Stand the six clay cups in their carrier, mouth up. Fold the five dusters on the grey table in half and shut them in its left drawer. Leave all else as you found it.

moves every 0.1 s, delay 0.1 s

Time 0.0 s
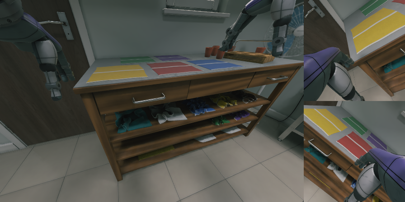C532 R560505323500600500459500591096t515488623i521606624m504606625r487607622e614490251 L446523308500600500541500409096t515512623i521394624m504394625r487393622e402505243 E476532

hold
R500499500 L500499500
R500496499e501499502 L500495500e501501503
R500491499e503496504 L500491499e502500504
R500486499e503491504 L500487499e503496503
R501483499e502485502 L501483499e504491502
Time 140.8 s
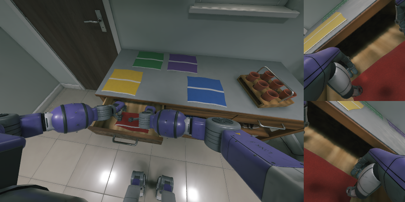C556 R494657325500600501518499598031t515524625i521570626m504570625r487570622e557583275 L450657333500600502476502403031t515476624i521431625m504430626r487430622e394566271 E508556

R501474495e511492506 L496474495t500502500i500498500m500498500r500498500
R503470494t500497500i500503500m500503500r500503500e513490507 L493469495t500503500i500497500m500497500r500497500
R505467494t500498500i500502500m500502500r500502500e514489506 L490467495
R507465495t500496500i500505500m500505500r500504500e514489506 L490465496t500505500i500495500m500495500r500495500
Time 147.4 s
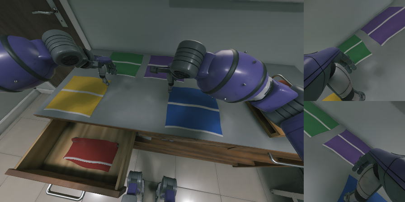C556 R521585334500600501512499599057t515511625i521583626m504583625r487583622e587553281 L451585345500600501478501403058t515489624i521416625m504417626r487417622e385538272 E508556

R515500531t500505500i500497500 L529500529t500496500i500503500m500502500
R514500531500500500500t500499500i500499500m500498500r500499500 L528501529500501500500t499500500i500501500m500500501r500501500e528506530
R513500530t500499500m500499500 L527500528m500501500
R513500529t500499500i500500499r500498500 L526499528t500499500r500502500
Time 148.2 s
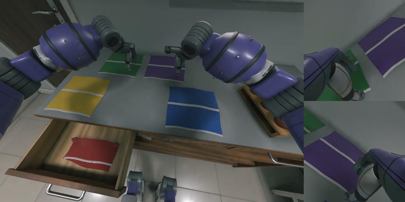C556 R533585359500600500511500599052t515513625i521580626m504581626r487580622e586548283 L474585369500600500477500403051t515486624i521420625m504419625r487419622e409545296 E508556

R512503527 L525502526
R513505529e490494507 L526504527t500502500
R514508529e489494508 L526508528
R514510529 L527510529
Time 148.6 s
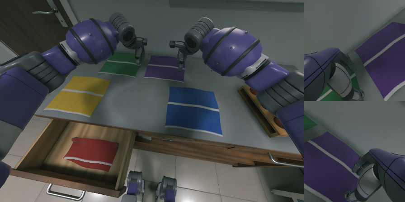C556 R538587371500600500511500599050t515515625i521579626m504580625r487580622e582547286 L485587380500600500477500403050t515485624i521421625m504420625r487419622e423545303 E508556

R513514528 L527514527
R513515528 L526515526
R511516525 L522516523
R509516521 L519516520
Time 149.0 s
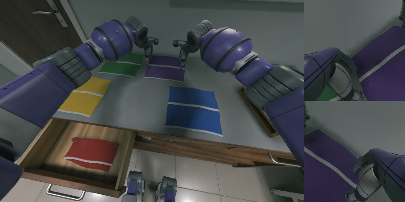C556 R544592383500600500511500599050t515515625i521579626m504580625r487580622e575546290 L496592391500600500477500403050t515486624i521421625m504420625r487419622e441545308 E508556

R506514515 L513515515
R505512510 L509513509
R502510505 L504511505
R501510501 L501510502
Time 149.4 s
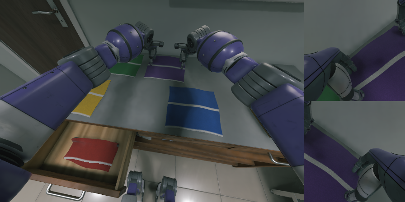C556 R547598389500600500511500599050t515515625i521579626m504580625r487580622e567546292 L501598396500600500477500403050t515486624i521421625m504420625r487419622e455545309 E508556

R500508500 L500509501
R500507500 L500508500
R499507500 L500507500
R500507500 L500506500
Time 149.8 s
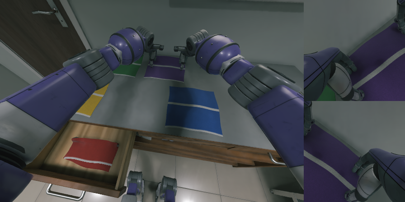C556 R547601389500600501511499599050t515515625i521579626m504580625r487580622e566547292 L501602397500600501477501403050t515486624i521421625m504420625r487419622e458546308 E508556

L500504500
hold
hold
Rt500501500i500499500r500495500 Lt500499500r500505500
Rt501512498i500493499m500496499r500493500 Lt501488499i500507500m500503500r500506500
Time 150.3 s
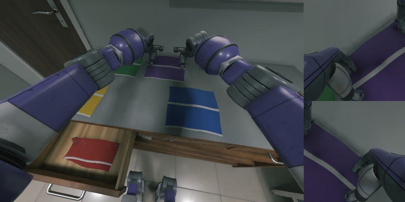C556 R547602389500600501511499599050t515514624i521579626m504580625r487580622e565548293 L501602397500600501477501403050t515486624i521421625m504420625r487419622e459546308 E508556

Rt502523496i499487498m500493499 Lt502476496i500513498m500507499
Rt502530493i499485497m500491498 Lt503467492i499517496m500510498r500503500
Rt501519496m500492499r500496500 Lt502477494i499513497m500509498r500505500
Rt499484503i501509502m500501501r500502500 Lt498517503i500491502m500499501r500499500
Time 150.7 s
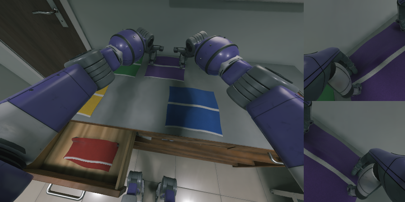C556 R547602389500600501511499599022t516534621i520567624m504575624r487574622e565548293 L501602397500600501477501403021t517465621i521433623m504425624r487425622e459546308 E508556

Rt498476505i501513503m500504502r500504500 Lt497526506m500496502r500496500
Rt499484504i501508502m500501502r500502500 Lt498519504i501491502m500498502r500499500
Rt499493501 Lt500507502i501496501m500500502
Rt500499501m500499500r500495500 Lt500501501i500502500m500503501r500505500
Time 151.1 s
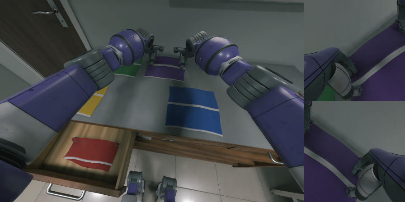C556 R547602389500600501511499599036t515523624i521573625m504574625r487576622e566548293 L501602397500600501477501403035t515476623i521427625m504426625r487424622e458546308 E508556

Rt500508499i500494499m500498499r500493500 Lt500493499i500504499m500501499r500506500
Rt501516497i499490498m500496499 Lt501483496i499510498m500504498
Rt501520495i499489498m500494499 Lt502480495i500510498m500505498r500503500
Rt501515496r500498500 Lt501484496
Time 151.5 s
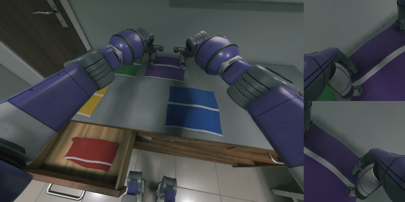C556 R547602389500600501511499599028t515527624i521568625m504572625r487569622e566548293 L501602397500600501477501403027t515472623i521432624m504428624r487431622e458546308 E508556

Rt501512496i500493498m500493499r500497500 Lt501486495i500509498m500507499r500503500
Rt500505499i500496499r500496500 Lt501492498r500504500
Rt501511496i500492498m500492498r500496500 Lt501489495i500509497m500508499
Rt501510496i500492498m500493498r500497500 Lt501490496i500509498r500504500
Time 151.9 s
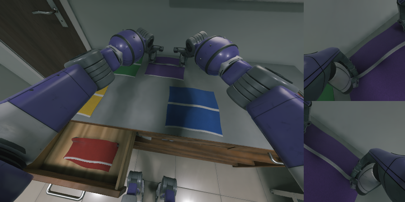C556 R547602389500600501511499599004t517545619i521559623m504567624r488565622e565548292 L501603397500600501477501403003t517455619i521440623m504434623r487434622e458546308 E508556

Rt501514494i500489497m500493499r500497500 Lt501487494i499512496m500506499
Rt502515493i500488496m500494499r500497500 Lt502486494i499513496r500503500
Rt502516492i499486495m500495499r500497500 Lt502485493i499514495m500504499r500503499
Rt502516492i499485495r500497500 Lt502484492m500504499r500503499
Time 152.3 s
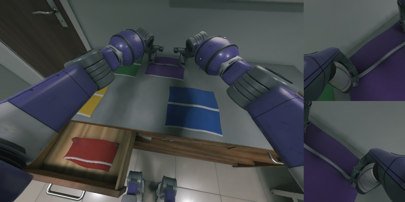C556 R547602389500600501511499599000t517546620i521560624m504559623r488561622e566548292 L501602397500600501477501403000t517453619i521440624m504440622r487438622e458546308 E508556

Rm500496499 Li499515495
Rt502517492i499484495r500498500 Lm500504499r500502500
R500502500t502518491i499484494m501496499r500498500 Lt502483492i500516495
Ri499483494m501495499r500498500 Lm501504499
Rt502519491 Lt502482491i500517494m501505499r500502500
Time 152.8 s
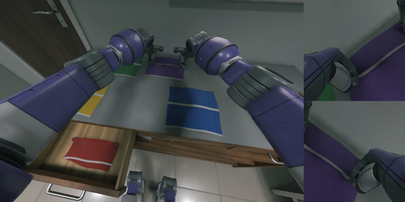C556 R547602389500600501511499599000t516546620i521560625m504557623r488558622e566548293 L501602397501600501477501403000t516454620i520440624m504442623r487442621e458546308 E508556

Rr500498500
Rt502520490i499482493m500495498 Lt501481490m500505498
R500501500 L501501499i498518493r500501500
R499498500t502520490m500494498r500499500 L501498499m500505498
R499494500i497482493 L500494500
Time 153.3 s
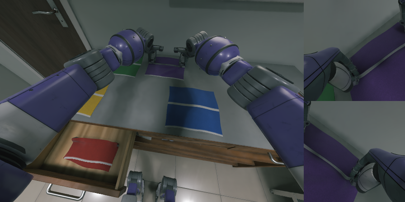C556 R547602389500600501511499599000t516547620i523559625m505557624r488555622e566548292 L501602397500600501477501403000t517453620i522440625m504443623r487444621e458546308 E508556

R500490500r500499500 L500489500r500501500
R501487500t503520490m500494497 L500485500t502480490m500505498
R500484500i497482492r500499500 L499483500
R500481500i497481492m500493497 L499482500e494489503
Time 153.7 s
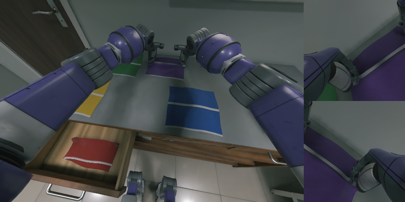C556 R547598389500600501511499599000t516548621i523558625m504556624r488554622e567546292 L501598397500600501477501403000t517453620i522440625m504443623r487445621e457545309 E508556

R500479500t503520489 L500479500t502480490i498519493r500501500
R500477500r500499500 L500476500m500506498
R501476500t504521489 L500476500
R501475500 L499476500t503479489i500520492
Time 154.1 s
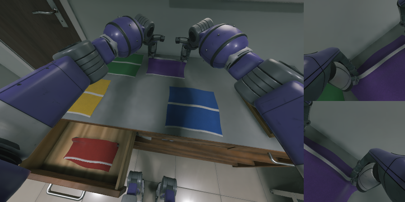C556 R546590389500600501511499599000t514548621i521559626m503556624r488553622e569543293 L501590397500600501477501403000t516453621i520440626m504443624r487446621e455541310 E508556

R501477500 L499477500m501506497r500501500
R500477498e506487501 L499478498
R499479494 L499479494
R499480490 L498480489i498520492
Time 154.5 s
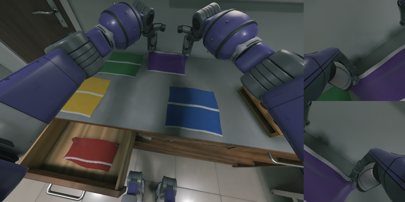C556 R546580388500600501511499599000t514548621i521559626m503556624r488553622e570538293 L501580397500600501477501403000t517453621i522440626m504444624r487447621e453537310 E508556

R498480484 L498479485
R497482479 L497483480
R497487477 L496487478t502478489
R497492478 L496492477e477500497
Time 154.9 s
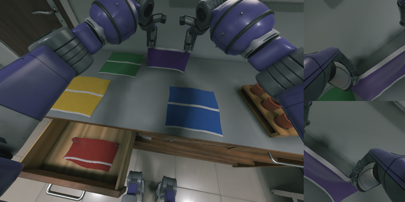C556 R546572382500600501511499599000t514548621i521559626m503556624r488553622e577536291 L500572390500600501477501403000t517453621i521440626m505444624r487447621e445535310 E508556

R497495478 L496495478m500506497e479499497
R497497478 L496497478t502478488i499521491m500507497
R497498477 L496498477r500501500
R496498476 L496498476
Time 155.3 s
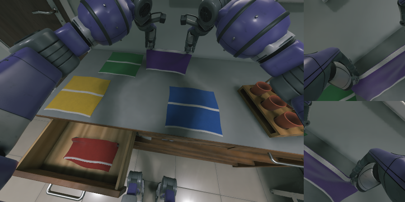C556 R544569373500600501511499599000t514548621i521559626m503556624r488553622e584538287 L499569381500600501477501403000t517453621i522440626m504444624r487447621e436536309 E508556

R496499476 L496499475i495520492
R497499475e514500491 L496499475
R497499473 L496499473
R497499472 L495499472
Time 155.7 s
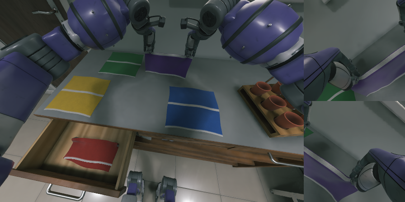C556 R542568363500600501511499599000t514548621i521559626m503556624r488553622e590539284 L497568371500600501477501403000t516452621i522441626m504444624r487448621e429537307 E508556

R496500471 L494500471i499521491
R496499471 L494500471e485500494
R496500470 L495500470t503478488e485499494
R497501475 L496500476
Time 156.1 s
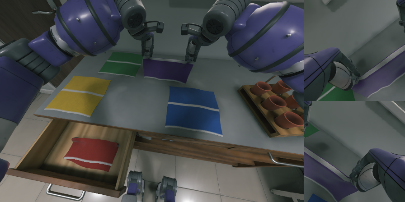C556 R541568351500600501511499599000t514548621i521559626m503556624r488553622e595540280 L496568359501600501477501403000t517452621i524442626m504444624r487448621e422539304 E508556

R499501487 L498501487i495519492
Lm500507497
hold
Li498520491r500501500
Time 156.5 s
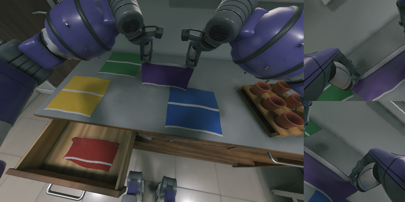C556 R540568344500600501511499599000t514548621i521559626m503556624r488553622e597541278 L495567352501600501477501403000t515452621i521442626m504445624r487448621e419539303 E508556

hold
R501500500
hold
hold
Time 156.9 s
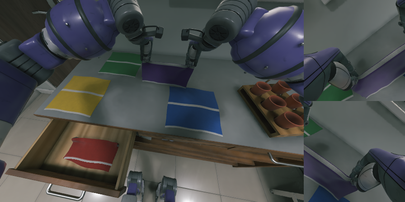C556 R540568344500600501511499599000t514548621i521559626m503556624r488553622e597541278 L495567352501600501477501403000t514452621i518441626m503445624r487449621e419539303 E508556

hold
hold
hold
hold
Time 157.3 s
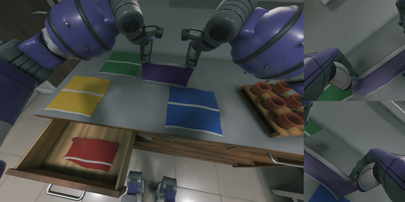C556 R540568344500600501511499599000t514548621i521559626m503556624r488553622e597541278 L495567352501600501477501403000t514452621i518441626m503445624r487449621e420539303 E508556

hold
hold
hold
hold
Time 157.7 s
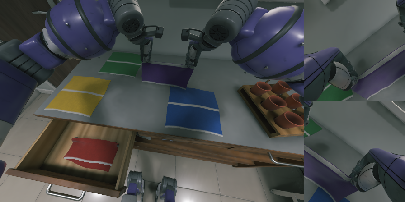C556 R540568344500600501511499599000t514548621i521559626m503556624r488553622e597541278 L495567352501600501477501403000t514452621i518441626m503445624r487449621e420539303 E508556

hold
hold
hold
B498501500
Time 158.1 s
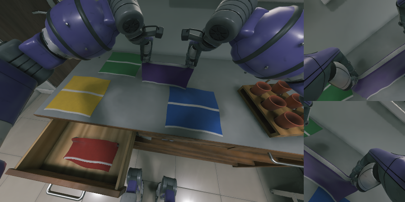C556 R540568344500600501511499599000t514548621i521559626m503556624r488553622e597541278 L495567352501600501477501403000t514452621i518441626m503445624r487449621e420539303 E508556

B495505500
B491509500
B486514500
B482518500
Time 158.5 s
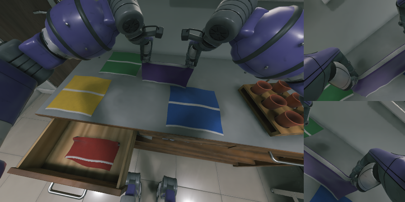C556 R540568344500600501511499599000t514548621i521559626m503556624r488553622e597540278 L495568352500600501477501403000t514452621i518441626m503445624r487449621e419539303 E508556

B478523500
B474526500
B470530499
B467532499
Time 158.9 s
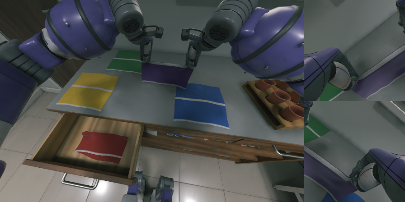C556 R540568344500600501511499599000t514548621i521559626m503556624r488553622e597540277 L495568352500600501477501403000t514452621i518441626m503445624r487449621e419539303 E508556

B465535500
B463537500
B462538500
B461539499
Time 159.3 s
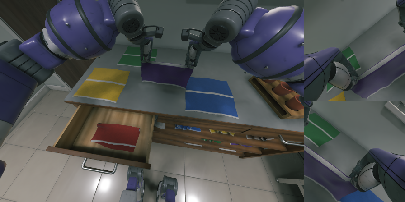C556 R540568344500600501511499599000t514548621i521559626m503556624r488553622e597541278 L495567352500600501477501403000t514452621i517441626m503445624r487449621e419539303 E508556

B461539500
B461539500
B462538500
B463536499
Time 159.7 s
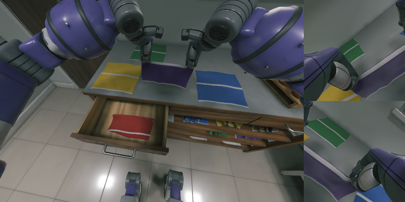C556 R540568344500600501511499599000t514548621i521559626m503556624r488553622e597541278 L495567352501600501477501403000t514452621i517441626m503445624r487449621e419539303 E508556

B465535499
B467533500
B470530500
B473527500
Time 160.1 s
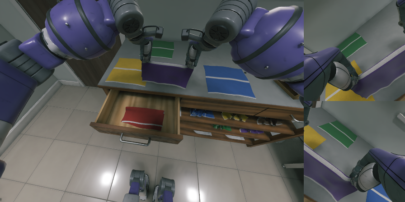C556 R540568344500600501511499599000t514548621i521559626m503556624r488553622e597541278 L495567352501600501477501403000t514452621i517441626m503445624r487449621e420539303 E508556

B478522499
L500501502 B481519500
B485515500
B490510500
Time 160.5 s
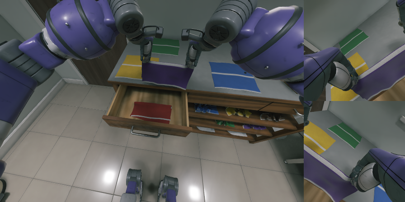C556 R540568344500600501511499599000t514548621i521559626m503556624r488553622e597541278 L495567352501600501477501403000t514452621i517441626m503445624r487449621e420539303 E508556

B495505500
hold
hold
hold
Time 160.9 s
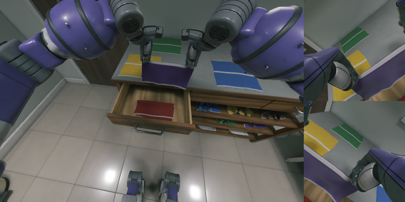C556 R540568344500600501511499599000t514548621i521559626m503556624r488553622e597541278 L495567352501600501477501403000t514452621i517441626m503445624r487449621e419539303 E508556

hold
R500500500 L500500500
R500500500
hold
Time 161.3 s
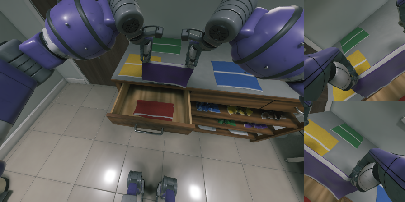C556 R540568344500600501511499599000t514548621i521559626m503556624r488553622e597541278 L495567352501600501477501403000t514452621i517441626m503445624r487449621e420539303 E508556

hold
R497501495 L495501494
R493502489 L491502487
R490503484 L489503483
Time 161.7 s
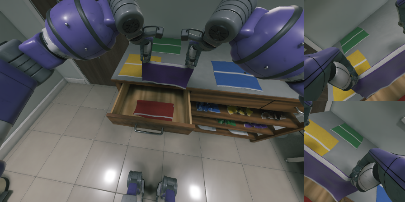C556 R539568343500600501511499599000t514548621i521559626m503556624r488553622e597541278 L495567351500600501477501403000t514452621i517441626m503445624r487449621e419539303 E508556

R490504483 L489504482
R491506483 L489506481
R491507482 L489507479
R490509480 L489509477
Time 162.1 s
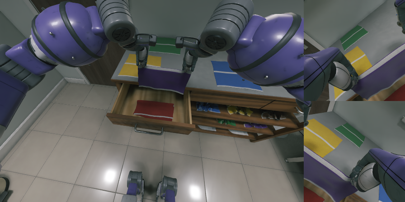C556 R535569336500600501511499599000t514548621i521559626m503556624r488553622e597542277 L490569343501600501477501403000t514452621i517441626m503445624r487449621e413540300 E508556

R490512478 L489512474
R490516476 L488516472e483504487
R489519474 L488520469
R490522473e500511496 L488522469
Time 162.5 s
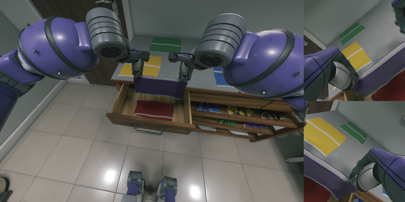C556 R531574327500600501511499599000t514548621i521559626m503556624r488553622e597546276 L486574333501600501477502403000t514452621i517441626m503445624r487449621e407542295 E508556

R491524475 L489524471
R493524478 L492524475
R494523482 L494523480
R497522485 L496522484
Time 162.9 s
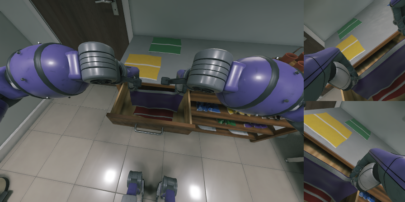C556 R527583317500600501511499599000t514548621i521559626m503556624r488553622e596551275 L482582321501600501477501403000t514452621i517441626m503445624r487449621e401546289 E508556

R498521488 L497521487
R499520490 L498521489
R499521491 L498521491
R499521492 L498521492
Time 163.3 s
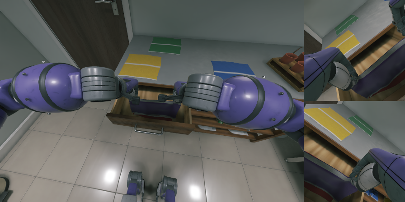C556 R526591311500600501511499599000t514548621i521559626m503556624r488553622e596556272 L481591315501600501477501403000t514452621i517441626m503445624r487449621e399550285 E508556

R499521493e501507494 L498521493e498506495
R500520495 L499520496
R500519497 L499519498
R500513499 L499513499
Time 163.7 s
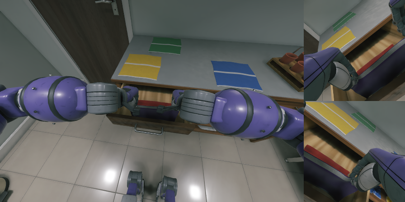C556 R525599308500600501511499599000t514548621i521559626m503556624r488553622e597560269 L480599312501600501477501403000t514452621i517441626m503445624r487449621e398553283 E508556

hold
R501501501
hold
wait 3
R501507501 L500508501
